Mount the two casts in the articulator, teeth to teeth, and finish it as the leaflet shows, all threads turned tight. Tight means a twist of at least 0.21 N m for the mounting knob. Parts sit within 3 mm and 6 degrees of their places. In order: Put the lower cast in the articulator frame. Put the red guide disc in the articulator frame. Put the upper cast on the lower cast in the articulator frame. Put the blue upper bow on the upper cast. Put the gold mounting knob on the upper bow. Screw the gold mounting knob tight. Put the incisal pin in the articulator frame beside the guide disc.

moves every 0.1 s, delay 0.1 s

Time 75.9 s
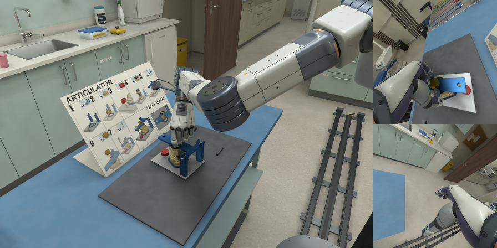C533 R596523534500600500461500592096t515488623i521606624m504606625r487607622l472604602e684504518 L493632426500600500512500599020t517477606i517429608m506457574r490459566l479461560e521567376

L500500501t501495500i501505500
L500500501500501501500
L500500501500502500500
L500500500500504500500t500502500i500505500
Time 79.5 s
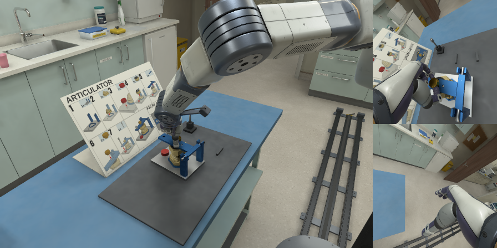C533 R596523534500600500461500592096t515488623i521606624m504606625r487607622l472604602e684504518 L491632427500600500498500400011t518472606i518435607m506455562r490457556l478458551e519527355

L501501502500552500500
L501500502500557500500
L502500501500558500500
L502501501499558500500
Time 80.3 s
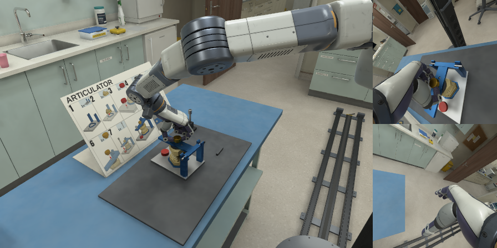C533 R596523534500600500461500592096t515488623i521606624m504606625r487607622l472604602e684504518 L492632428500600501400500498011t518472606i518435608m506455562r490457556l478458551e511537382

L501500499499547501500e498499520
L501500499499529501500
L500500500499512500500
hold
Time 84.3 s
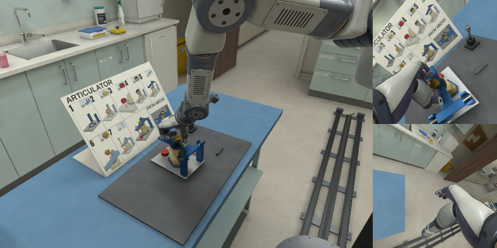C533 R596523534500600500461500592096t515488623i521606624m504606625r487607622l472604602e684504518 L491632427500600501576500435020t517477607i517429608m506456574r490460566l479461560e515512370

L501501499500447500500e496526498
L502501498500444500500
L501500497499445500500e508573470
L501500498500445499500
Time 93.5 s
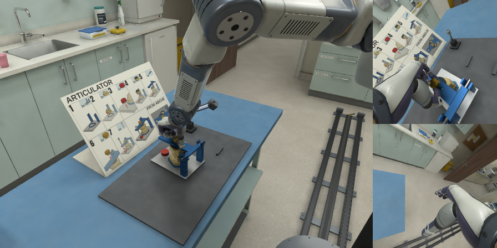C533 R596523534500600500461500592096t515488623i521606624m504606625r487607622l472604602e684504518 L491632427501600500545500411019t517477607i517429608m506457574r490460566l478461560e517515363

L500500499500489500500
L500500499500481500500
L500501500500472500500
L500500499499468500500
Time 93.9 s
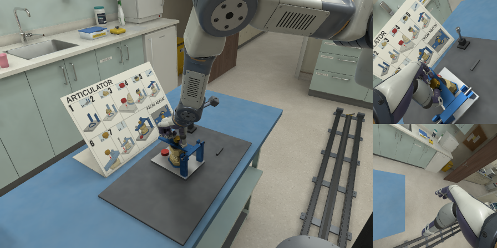C533 R596523534500600500461500592096t515488623i521606624m504606625r487607622l472604602e684504518 L491632427501600501563500423019t517477607i517429608m506457574r490460566l478461560e515513367

L500500499499461500500
L500500499500451500500
L501501499500443500500
L501501498500441500500
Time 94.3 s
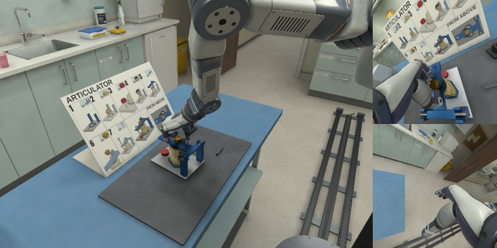C533 R597523534500600500461500592096t515488623i521606624m504606625r487607622l472604602e684504518 L491632427500600501597500475020t517478607i517429608m506457574r490460566l478461560e514515371

L501501498499441499500
L502501498499441499500
L503501501500441499500e520588511
L502501503500441500500
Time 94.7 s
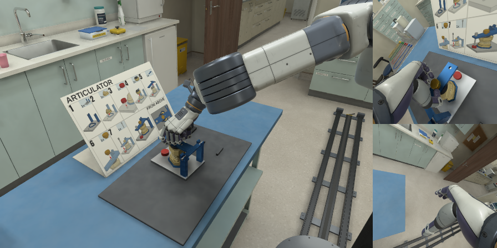C533 R596522534500600500461500592096t515488623i521606624m504606625r487607622l472604602e684504518 L492632425501600501582499557020t517478607i517429608m506457574r490460566l478461560e518549362

L502501505499444500500
L501501504499449500500e501523533
L500500503500464501500e492498523
L498499500500483501500
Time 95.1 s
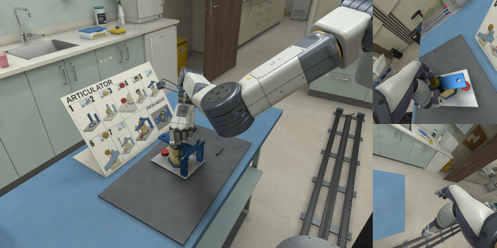C533 R596523535500600500461500592096t515488623i521606624m504606625r487607622l472604602e684504518 L493632427501600500520500598020t517477607i517429608m506457574r490460566l478461560e523570374

hold
hold
Lt500499500i500502500
Lt501495500i501505500
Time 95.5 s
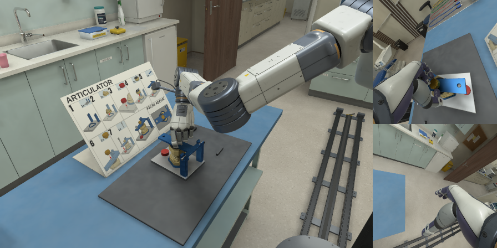C533 R596523534500600500461500592096t515488623i521606624m504606625r487607622l472604602e684504518 L493632426500600501513499599020t517477607i517429608m506457574r490460566l478461560e521568376

L500500501499502500500i501505500
L500500501500504500500i501505500
L500500500500506500500t499502500i500505500
L500500499500514500500t499501499i500502499
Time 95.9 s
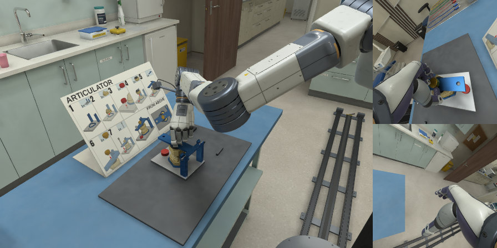C533 R596523534500600500461500592096t515488623i521606624m504606625r487607622l472604602e684504518 L492632427500600500517500599013t517474607i518434608m506457574r490460566l478461560e521568376

L499500499500525500500t500495498i501506497m500500498r500499498l501499498
L499500500500540501500t501489496i502509495m500500497r500500497
L499500499500552501500t501488496i502510495m500500497l501500497
L498499499500557500500i502510496m500500497r500500497l501500497
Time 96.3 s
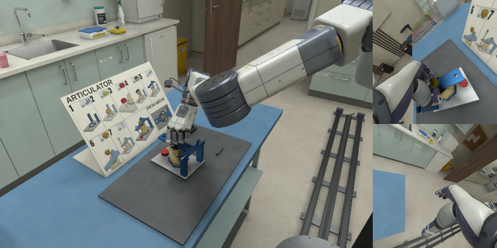C533 R596523534500600500461500592096t515488623i521606624m504606625r487607622l472604602e684504518 L492632426499600500557500582012t517473606i518436607m506457572r490460564l479460558e520562371

L498499499500558500500t501489496i502511496m500500497r500500497
L498499500501558500500t501488496i502512495m500500497l500500498
L498499501501558500500m500500497r500500497l500500498
L498500502500558500500m500500497l500500498e496435513
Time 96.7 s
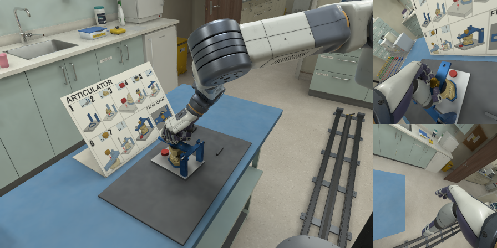C533 R596522534500600500461500592096t515488623i521606624m504606625r487607622l472604602e684504518 L491632426499600500599501511011t517472606i518436608m506457568r490460561l479461555e515536364

L499500503500557499500
L499499502501553499500m500500497r500499498l500499498
L499499501501549499500
L499500500500538500500
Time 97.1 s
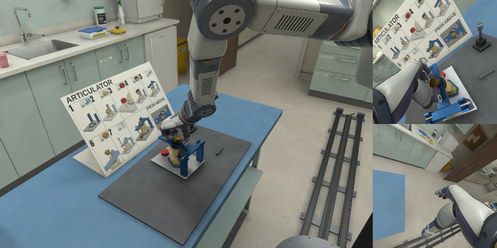C533 R596523534500600500461500592096t515488623i521606624m504606625r487607622l472604602e684504518 L491632427500600500577500437011t517472607i518436608m506456565r490460558l479460553e515514368

L500500500500522500500m500499499r500499499l500499499
L500500500500511500500
L500500501500508500500
L500500501501507500500t501489495m500499499r499499499l500499499
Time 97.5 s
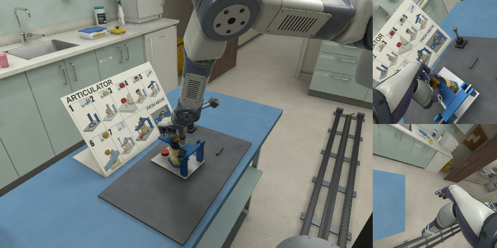C533 R596523534500600500461500592096t515488623i521606624m504606625r487607622l472604602e684504518 L491632427500600499554500416011t518472607i518436608m506456563r490459557l478459552e516514365

L500500501501507500500
L500500501500508500500
L500500500500508500500
L500500500500508500500
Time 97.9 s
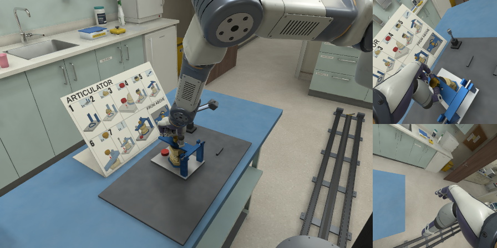C533 R596523534500600500461500592096t515488623i521606624m504606625r487607622l472604602e684504518 L491632427500600500544500410012t518472607i518436608m506455562r490458556l478458551e517516362

L500499500500507500500
L500500500500507500500
L500500500500508500500
L501500500500508500500
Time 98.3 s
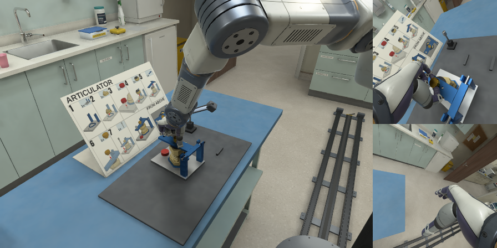C533 R596523534500600500461500592096t515488623i521606624m504606625r487607622l472604602e684504518 L491632427500600500534500406012t518472606i518436608m506455562r490458556l478458551e518519358

L501500500500508500500
L501500501500508500500
L500500501500515499500
L501500501500524499500
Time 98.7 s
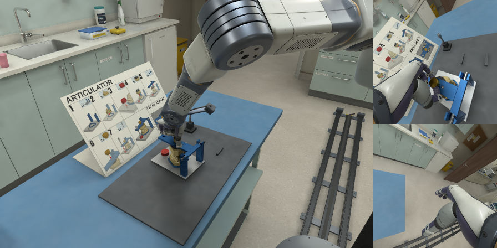C533 R596523534500600500461500592096t515488623i521606624m504606625r487607622l472604602e684504518 L491632427500600500522500402012t518472606i518436608m506455562r490458556l478458551e519523354

L501500501501530500500
L500500501500533500500
L500500501500542500500
L501500501500552500500
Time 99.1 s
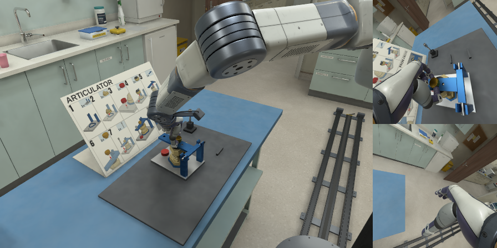C533 R596523534500600500461500592096t515488623i521606624m504606625r487607622l472604602e684504518 L491632427500600500477500403011t518472606i518436608m506455562r490458556l478458551e518528356

L501500501500557500500
L502500500500558500500
L502500500500558500500
L502500499499558500500
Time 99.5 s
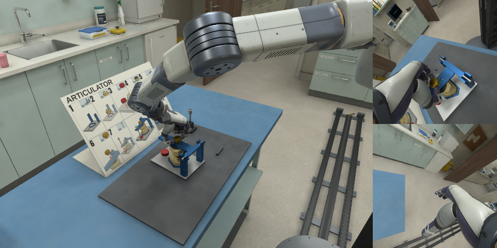C533 R596523534500600500461500592096t515488623i521606624m504606625r487607622l472604602e684504518 L492632428500600501413500451011t518472606i518436608m506455562r490458556l478458551e513534371

L502500499499558500500e494507540
L502500499499558500500
L501500499499553500500
L501500499499545500500
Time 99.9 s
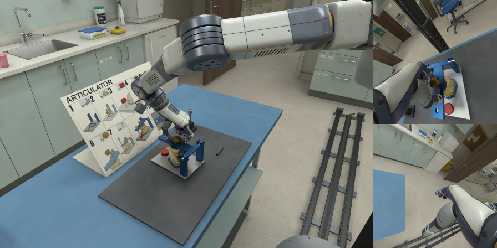C533 R596523534500600500461500592096t515488623i521606624m504606625r487607622l472604602e684504518 L492632428500600500405500531011t518472606i518436608m506455562r490458556l478458551e510537387

L501500499500527500500
L500500499500510500500
hold
hold
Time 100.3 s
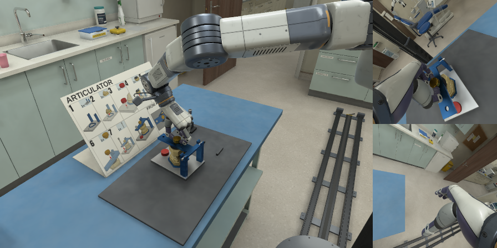C533 R596523534500600500461500592096t515488623i521606624m504606625r487607622l472604602e684504518 L492632427500600500421500561011t518472606i518436608m506455562r490458556l478458551e510538391

Lt500492497i502510496r500499500
L500500500500497500500t500497499i501504499
L500500500500488500500t500501500i500499500r500501500
L500500500500478500500t500503500i500497500r500501500
L499500500500463500500t500506501i499495500
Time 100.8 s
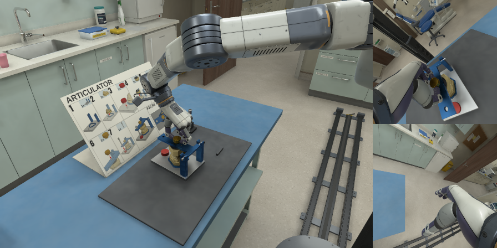C533 R596523534500600500461500592096t515488623i521606624m504606625r487607622l472604602e684504518 L492632427500600500416500555013t518472607i518435608m506455562r490457556l478458551e510538391

L499500500500449500500t499506499i499494499m500501505r500501504l501502503
L499500500500442500500t499503499i499496499m500502507l500501503
L499500500501441500500t499500499m500501508r500501507l501502506
L498499500501440501500m500500506r500501505l500501503
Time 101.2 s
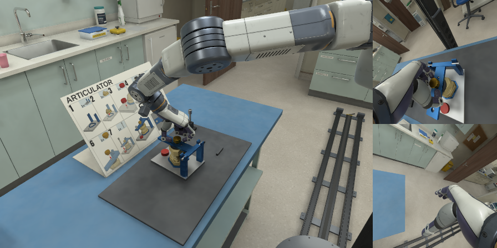C533 R596523534500600500461500592096t515488623i521606624m504606625r487607622l472604602e684504518 L492632428500600499400500492021t517479606i517429607m506456566r490459559l478459553e511537382

L498499500501441501500i500501500m500500505r500500504l500500502
L499499499501441500500r500500502l500500502
L499499499501441500500r500500502
L500499499501445500500r500500502e514485465
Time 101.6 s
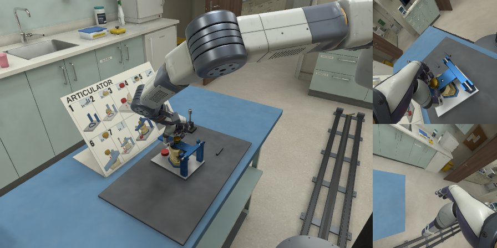C533 R596523534500600500461500592096t515488623i521606624m504606625r487607622l472604602e684504518 L491632427500600499441499420020t517478606i517429607m506457573r490460564l478460557e515532365

L500499499501449500500l501500501
L500499500501461501500
L500499500501477501500l500500501
L501500501500489500500l500501501
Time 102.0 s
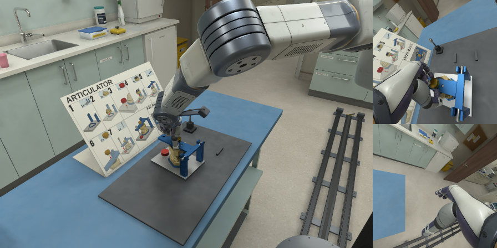C533 R596523534500600500461500592096t515488623i521606624m504606625r487607622l472604602e684504518 L491632427500600499507499400019t517477606i517429607m506457574r490460566l479460558e519526354

L500500501500493500500
L500500500500493500500
L500500500500493500500
L501500499500494500500
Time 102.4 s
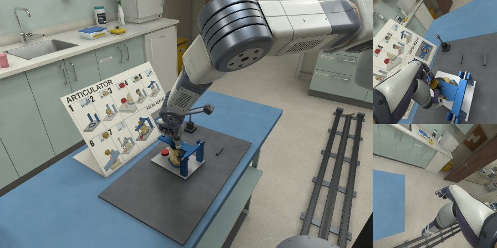C533 R596523534500600500461500592096t515488623i521606624m504606625r487607622l472604602e684504518 L491632427500600500522500402019t517477606i517429607m506457574r490460566l478461559e520524354

L500500500500494500500
L499500499500493501500
L500500500500493500500
L500500500500493500500
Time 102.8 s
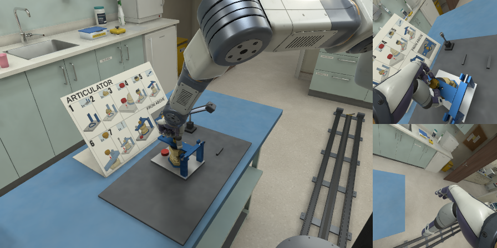C533 R596523534500600500461500592096t515488623i521606624m504606625r487607622l472604602e684504518 L491632427500600500531500405019t517477606i517429607m506457574r490460566l478461559e519521356

L500500500500493500500e495489513
L501500500500493500500
L501500500500493500500e495490515
L500501500500494500500
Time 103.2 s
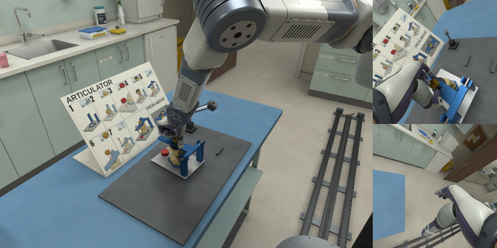C533 R596522534500600500461500592096t515488623i521606624m504606625r487607622l472604602e684504518 L491632427500600500541500409019t517477606i517429607m506457574r490460566l478461559e517517361

L500501500500494500500
L500500500500493500500
L500500499500488500500
L500499499500479500500
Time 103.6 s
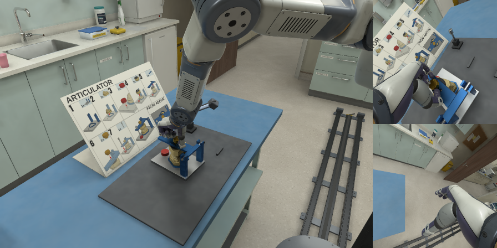C533 R596523534500600500461500592096t515488623i521606624m504606625r487607622l472604602e684504518 L491632427500600500549500413019t517477606i517429607m506457574r490460566l478461559e516514365

L501500499500472500500
L500500499499468500500
L500501500500460500500
L500501499500450500500
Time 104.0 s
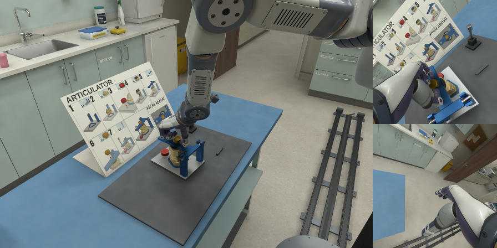C533 R596523534500600500461500592096t515488623i521606624m504606625r487607622l472604602e684504518 L491632427500600501577500437019t517477606i517429607m506457574r490460566l478461559e514512371

L501501498500445500500
L502500498499445500500
L501500498500445499500
L502501498500444499500
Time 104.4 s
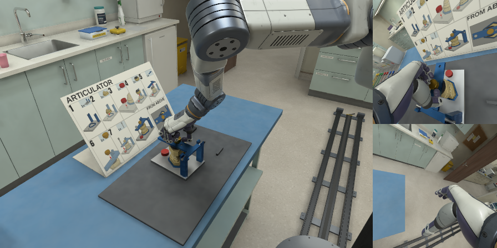C533 R596523534500600500461500592096t515488623i521606624m504606625r487607622l472604602e684504518 L491632426499600501600501506019t517478606i517429607m506457574r490460566l478461559e514528366

L502501501500443500500
L503501503500442500500
L502501504500444500500
L501501504499449500500e503527534
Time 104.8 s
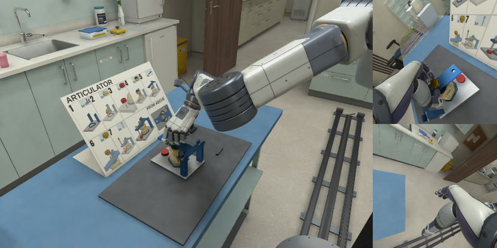C533 R596522534500600500461500592096t515488623i521606624m504606625r487607622l472604602e684504518 L492632426500600501563499577019t517478606i517429607m506457574r490460566l478461559e522563366

L500501503499460500500e492501527
L498499501499479501500
hold
hold
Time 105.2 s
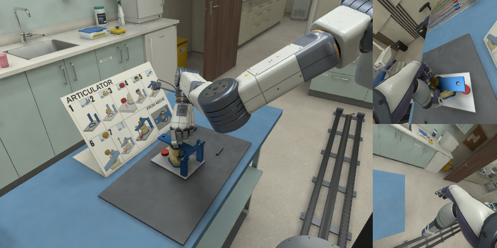C533 R596523534500600500461500592096t515488623i521606624m504606625r487607622l472604602e684504518 L492632427500600500513500599019t517478606i517429607m506457574r490460566l478461559e522568376

hold
L500500501501501500500t500495500i500504500
L500500501501503500500
L500500500500504500500i500504500
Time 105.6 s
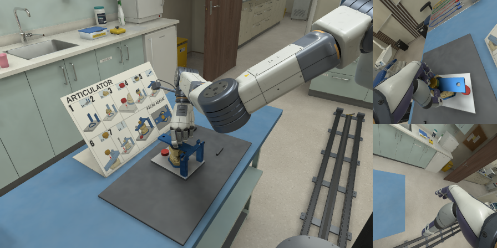C533 R596523534500600500461500592096t515488623i521606624m504606625r487607622l472604602e684504518 L492632427500600500513500599018t517477606i517430607m506457574r490460566l478461559e522568376

L500500500500506500500t500498500i500500501
L500500500500514500500t500498500i500499500
L500501499500525500500t500501499i500502499
L499501499500540500500t500497498i501507497m500500498r500500498l500499498
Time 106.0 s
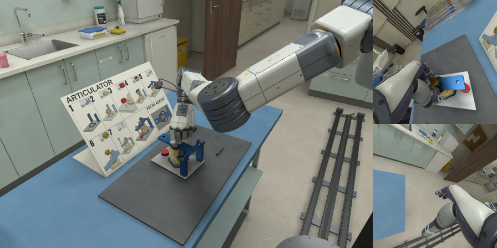C533 R596523534500600500461500592096t515488623i521606624m504606625r487607622l472604602e684504518 L492632427500600500524500597013t517473607i517432608m506457574r490460566l478461559e521567375

L498500499500551500500t501492496i502512495m500500497r500500497l501500497
L499499499500557500500t501490496i502511495m500500497l501499497
L499499499500557500500t501488496i502511496m500500497r500500497l501499497
L499499500500558500500m500500497r500500497
